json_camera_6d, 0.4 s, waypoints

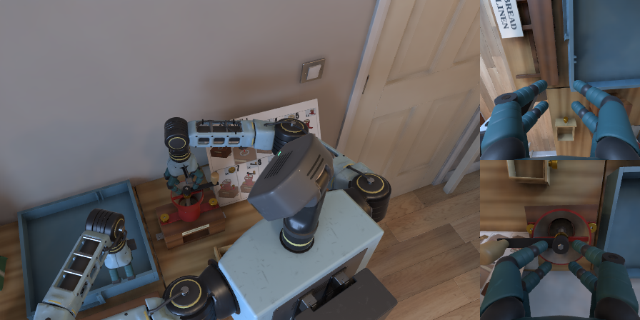R -167 73 1305, 0 64 77, -93 28 -23, 34, tips 18 -25 130, 19 25 131, -19 21 130, -19 -21 130. L -308 287 1138, -2 64 77, -29 -74 61, 36, tips 19 27 131, 19 -26 131, -19 -26 131, -19 26 131. Base. Camera 1274, 2 -64 -77
{"right": {"position": [-0.167, 0.073, 1.305], "rotation": [0.364, 0.712, -0.600, -0.932, 0.281, -0.231], "gripper": 0.034, "thumb": [0.018, -0.025, 0.130], "index": [0.019, 0.025, 0.131], "middle": [-0.019, 0.021, 0.130], "ring": [-0.019, -0.021, 0.130]}, "left": {"position": [-0.308, 0.287, 1.138], "rotation": [-0.956, 0.215, -0.200, -0.293, -0.740, 0.606], "gripper": 0.036, "thumb": [0.019, 0.027, 0.131], "index": [0.019, -0.026, 0.131], "middle": [-0.019, -0.026, 0.131], "ring": [-0.019, 0.026, 0.131]}, "base": [0.000, 0.000, 0.000]}

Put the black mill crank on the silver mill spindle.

{"right": {"position": [-0.167, 0.074, 1.308], "rotation": [0.365, 0.713, -0.599, -0.931, 0.280, -0.234], "gripper": 0.043, "thumb": [0.019, -0.034, 0.132], "index": [0.019, 0.025, 0.131], "middle": [-0.019, 0.024, 0.131], "ring": [-0.019, -0.024, 0.130]}, "left": {"position": [-0.308, 0.287, 1.138], "rotation": [-0.956, 0.214, -0.201, -0.293, -0.739, 0.606], "gripper": 0.037, "thumb": [0.019, 0.026, 0.131], "index": [0.019, -0.026, 0.132], "middle": [-0.019, -0.027, 0.131], "ring": [-0.019, 0.026, 0.131]}, "base": [0.000, 0.000, 0.000]}
